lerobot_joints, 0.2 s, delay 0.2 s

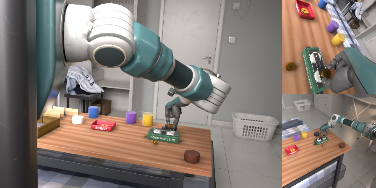R joints 45 55 -40 57 88 -56 -42, 621 -444 75, 1 0 -100, 90 44 1, 10, tips 15 29 124, 15 64 125, 7 45 63, -10 42 56, -22 42 51. Torso joints 715. Camera -478 -177 432, 97 -11 -20, -10 -99 6
{"j1.pos": 45.5, "j2.pos": 55.4, "j3.pos": -40.2, "j4.pos": 57.4, "j5.pos": 88.2, "j6.pos": -55.7, "j7.pos": -41.9, "grip.pos": 11, "thumb_x.pos": 15.1, "thumb_y.pos": 28.7, "thumb_z.pos": 124.1, "index_x.pos": 15.1, "index_y.pos": 63.5, "index_z.pos": 125.4, "middle_x.pos": 6.9, "middle_y.pos": 44.8, "middle_z.pos": 62.7, "ring_x.pos": -10.4, "ring_y.pos": 42.2, "ring_z.pos": 55.9, "little_x.pos": -22.0, "little_y.pos": 41.7, "little_z.pos": 50.5, "t1.pos": 715.3}

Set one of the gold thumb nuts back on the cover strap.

{"j1.pos": 45.0, "j2.pos": 54.5, "j3.pos": -40.0, "j4.pos": 55.9, "j5.pos": 88.3, "j6.pos": -55.0, "j7.pos": -43.2, "grip.pos": 0, "thumb_x.pos": 16.1, "thumb_y.pos": 42.3, "thumb_z.pos": 120.3, "index_x.pos": 17.1, "index_y.pos": 50.1, "index_z.pos": 121.1, "middle_x.pos": 6.9, "middle_y.pos": 44.3, "middle_z.pos": 63.3, "ring_x.pos": -10.1, "ring_y.pos": 42.1, "ring_z.pos": 56.2, "little_x.pos": -21.6, "little_y.pos": 41.7, "little_z.pos": 50.4, "t1.pos": 715.3}
